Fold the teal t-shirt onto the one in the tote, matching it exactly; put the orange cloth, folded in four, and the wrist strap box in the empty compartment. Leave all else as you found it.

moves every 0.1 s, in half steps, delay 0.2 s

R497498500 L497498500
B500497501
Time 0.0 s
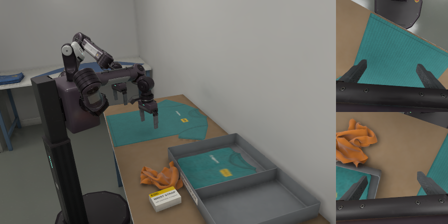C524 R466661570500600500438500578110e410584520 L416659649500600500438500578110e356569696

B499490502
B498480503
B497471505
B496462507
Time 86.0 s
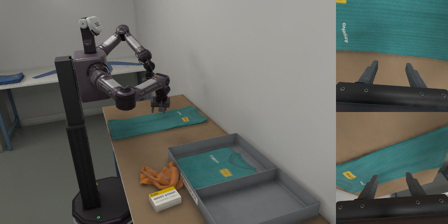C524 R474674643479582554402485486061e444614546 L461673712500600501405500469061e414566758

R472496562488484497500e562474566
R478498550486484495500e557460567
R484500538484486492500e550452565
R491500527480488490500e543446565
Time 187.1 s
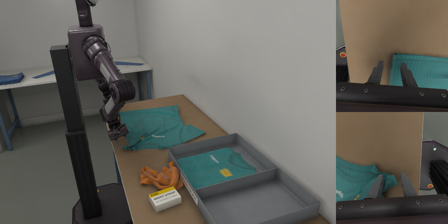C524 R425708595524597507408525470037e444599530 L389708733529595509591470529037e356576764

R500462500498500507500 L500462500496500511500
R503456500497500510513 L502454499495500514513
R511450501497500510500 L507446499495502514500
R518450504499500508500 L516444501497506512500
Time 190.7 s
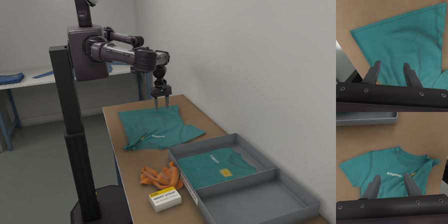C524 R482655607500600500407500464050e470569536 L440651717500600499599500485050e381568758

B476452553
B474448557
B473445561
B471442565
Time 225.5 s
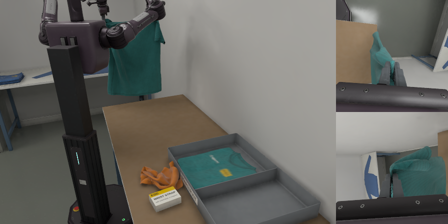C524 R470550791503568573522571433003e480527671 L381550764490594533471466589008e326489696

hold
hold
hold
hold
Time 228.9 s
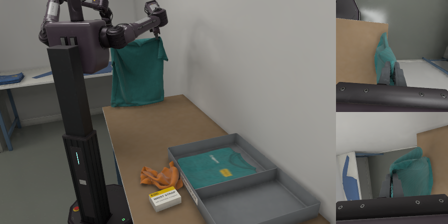C524 R474585786506581558525555421003e483537673 L386585758492597523471476592008e323498712

R513548452490498497500 L512550453494500499500
R512550453489500499500 L512552453494500499500
R513550455489500499500e510510490 L511552456496500498500e515520519
R511552459489500499500 L508552461495500496500e514520517
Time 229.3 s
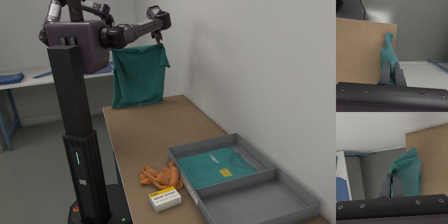C524 R478596776506585552527549417003e488541668 L390596748493598519470480593008e324503716

R507552464489500499500 L506552462e515522519
R507552467490498497500 L505554464494500499500e519526521
R507552467490498497500 L506554465494500499500e520528520
R507554467489500499500 L507556467496500498500e520530520
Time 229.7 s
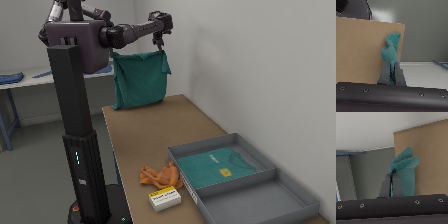C524 R481608768507589544527541413003e491544665 L393608740495599516470483594008e327507720

R510554467489500499500 L507554467496500498500e522530518
R508552468489500496500 L504554466494500499500e522530518
R505552468490500497500 L504554466494500499500e524530517
R504546472492500499500 L504550472496500498500
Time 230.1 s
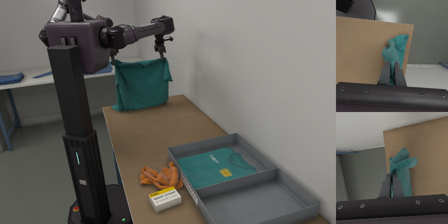C524 R483621761507593537528534410003e492548663 L395620733496599512469487594008e331513724

R503540475493500498500 L503542478
R504528482495500496500 L501530482497502500500
R502520486496500498500 L499520486
R499508493497500500500 L497510492
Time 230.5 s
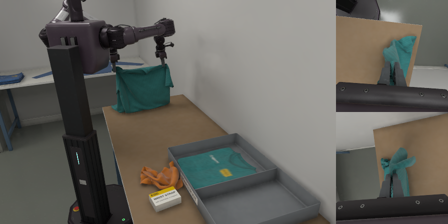C524 R484631756508595531529528408003e493551662 L396631728496600509470490595008e336519727

R498500497
hold
hold
hold
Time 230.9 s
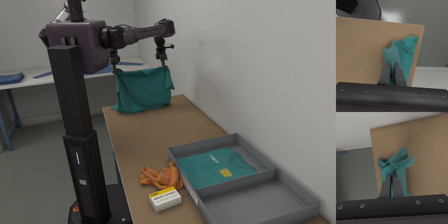C524 R485633755508595530529526408003e493552663 L397633727497600509470491595008e337521728

B496497500
B488491500
B478484500
B469478500
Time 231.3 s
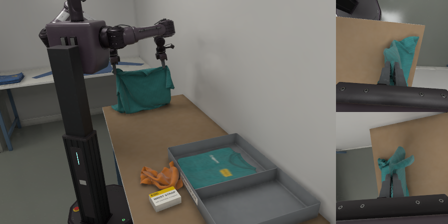C524 R485633754509595529529526408003e493552662 L397633726497600508470491595008e338521727

B462473500
B457469500
B452466500
B449463501
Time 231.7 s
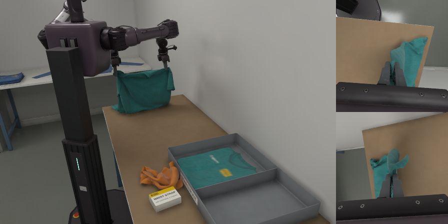C524 R490633736509595530529526408003e498552646 L402633708497600509470491595008e342521712

B448462501
B448462500
B448463500
B452466500
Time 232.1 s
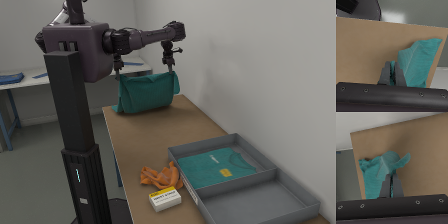C524 R499633710508595530529526408003e506552621 L411633682497600508470491595008e350521686

B457469500
B463473500
B469478500
B478485500
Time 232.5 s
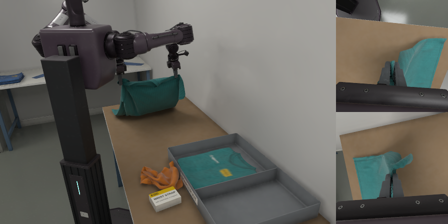C524 R506633685508595530529527408003e514552596 L418633656497600509470490595008e358521661

B487491500
hold
hold
hold
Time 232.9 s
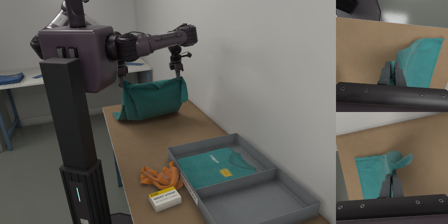C524 R509633675508595530529526408003e517552585 L421633647497600509470491595008e361521649

hold
hold
hold
hold
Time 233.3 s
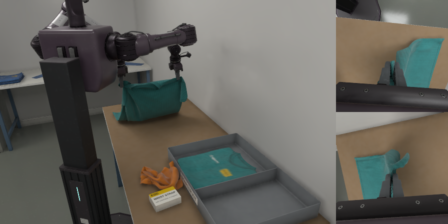C524 R509633677508595529529526408003e517552584 L421633649497600508470491595008e361521649

hold
hold
L496500501
hold
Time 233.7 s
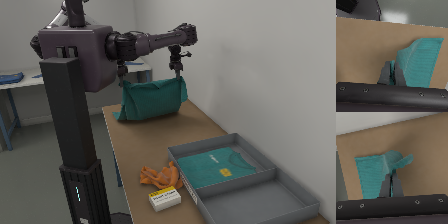C524 R509633676508595530529526408003e518552584 L421633647497600509470491595008e362521648

hold
hold
hold
hold
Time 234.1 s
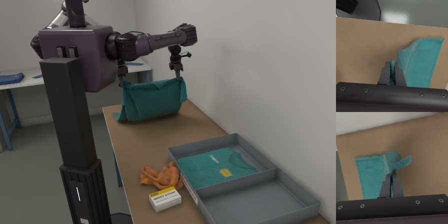C524 R509633676508595530529526408003e518552584 L421633648497600508470491595008e362521648

hold
hold
hold
hold
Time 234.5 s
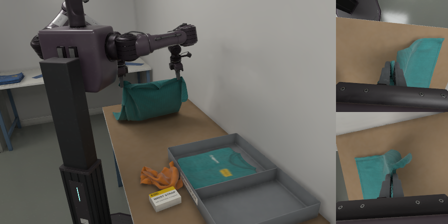C524 R509633676508595530529526408003e518552584 L421633648497600509470491595008e362521648

hold
hold
hold
hold
hold
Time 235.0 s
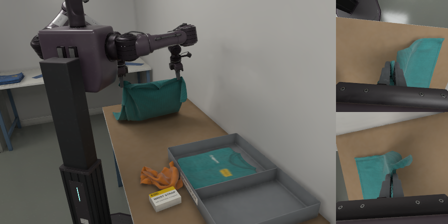C524 R509633676508595530529526408003e518552584 L421633647497600509470491595008e362521648

hold
hold
hold
hold
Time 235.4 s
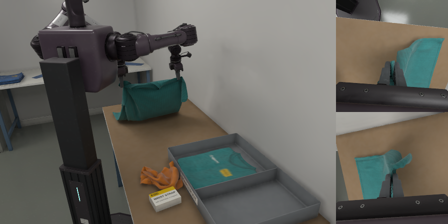C524 R509633676508595530529526408003e518552584 L421633648497600509470491595008e362521648

hold
hold
hold
hold
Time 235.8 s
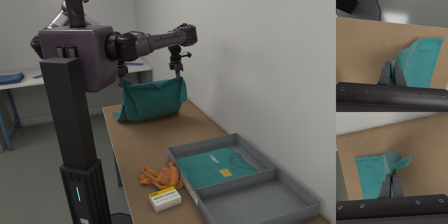C524 R509633676508595530529526408003e518552584 L421633648497600509470491595008e362521648

hold
hold
R499506493 L498506494
R501516489497500500500 L500516490497500500500
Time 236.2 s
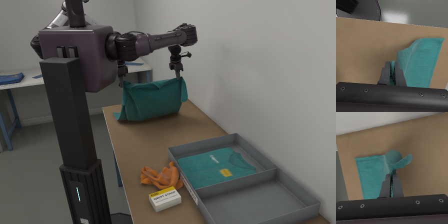C524 R509633676508595530529526408003e518552584 L421633648497600509470491595008e362521648

R503526485496500498500 L502528486496500501500
R502534483495500496500 L502536480493500501500
R506544478495500496500 L504544476492500499500
R508550474493500498500 L506552475492500499500
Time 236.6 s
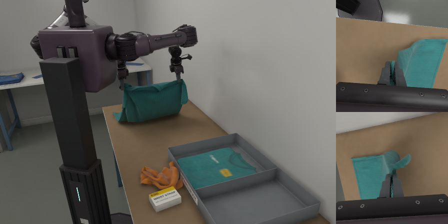C524 R510638674509596528530524408003e518553583 L422638645496600506470493595008e363524649

R508554471492500496500 L506554472490500500500e526540508
R508552471492500496500 L507554469490500500500e526540505
R507552469492500496500 L507554469492500499500e522540506
R507552469493500498500 L507552469492500499500
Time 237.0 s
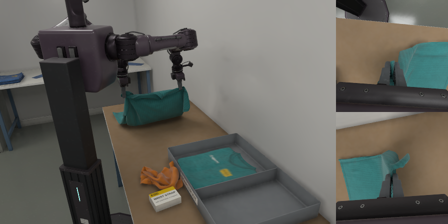C524 R512649668511597522530518406003e518557584 L424649640496600499470500595008e368532652

R507550469493500498500 L508552468490500500500
R510550467492500496500 L507552467490500500500
R510548467494500495500 L507552467492498499500
R508548468495500496500 L507550467492500499500
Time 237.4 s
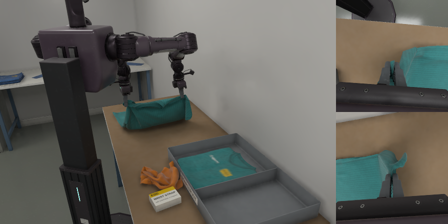C524 R514661662512598517530512406003e518561584 L426661634496600492470507595008e373541652

R510550467493500498500 L507550467490500500500
R509548465493500498500 L510550467491500502500
R509548465495500496500e495516504 L509550465493500501500e514560492
R510548464495500496500e495516506 L507548464492502499500e508562491
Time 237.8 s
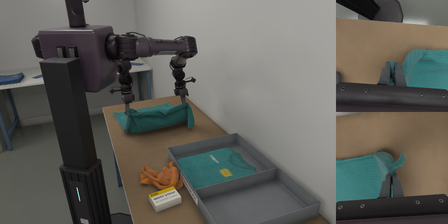C524 R517673655514598511531506405003e517566584 L429673627496599485469514594008e377552652

R510546464496500498500 L509548465492502499500e505564491
R509546463496500498500 L510548464492500499500e507566487
R511546461495500496500 L511548461490500500500e505568484
R512546463493500498500 L511546461491500502500e508566478
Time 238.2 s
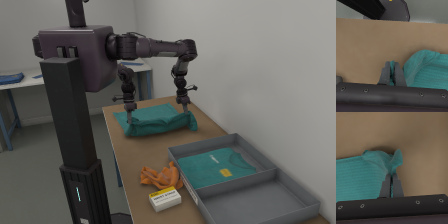C524 R519684647516598508531503405003e517569583 L432684619496598478470519593008e379565650

R511544461493500498500 L509546463493500501500e506564475
R511544461495500496500 L508546461492502499500e506560472
R509544460496500498500 L509544460492502499495e508560468
R511542459496500498500 L509542460494500499500e507554467
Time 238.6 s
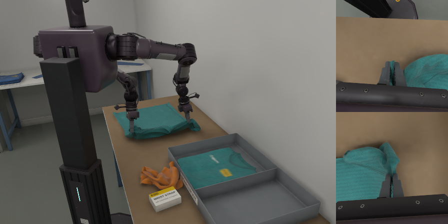C524 R522695639517598503531497405003e516574583 L434695611495596472470526592008e381580646

R512542457496500498500 L508542458494500499500e509544465
R512540460496500498500 L511540459493500498500e509546463
R509534463496500498500 L509536463e507540464
R507528467 L505528468496500498500e507532469
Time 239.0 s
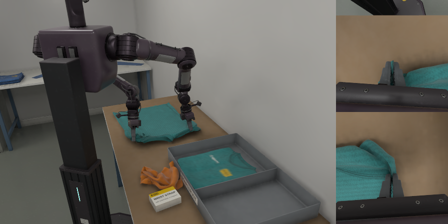C524 R525705630518598500531494405003e515579581 L437705602496594466471531591005e382592639

R506522475498500497500 L506520475e505524474
R505514481 L502514483499500498500e502518480
L500506490
R499500496
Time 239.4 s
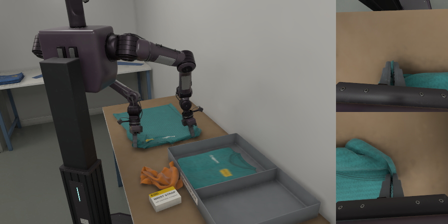C524 R527711624519598498531492405003e514583580 L439711596497593464471533590005e383599632

hold
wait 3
R497496500500500500527 L496496501499500498525
R497494502500500500540 L494496505499500498540
R498492504499502498540 L493496508
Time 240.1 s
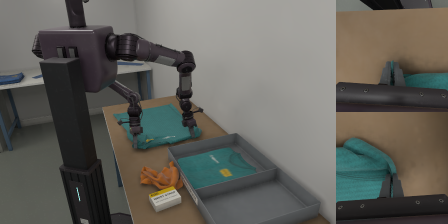C524 R527712624519598497531491405003e514583580 L439711595497593464471534590005e384600631

R496492505499502498540 L493494508500500500540
R495494504500500500538 L495494506500500500540
R496494501500500500529 L496494508500500500538
R496492501 L496492508
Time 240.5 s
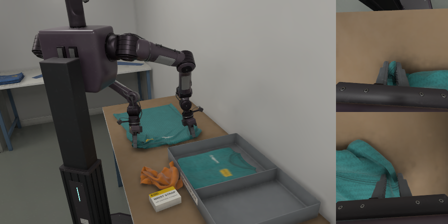C524 R527711625519598497530491405031e514583581 L439711597498593464471534589022e382600633

R497492502 L495494506
L495496504
hold
hold
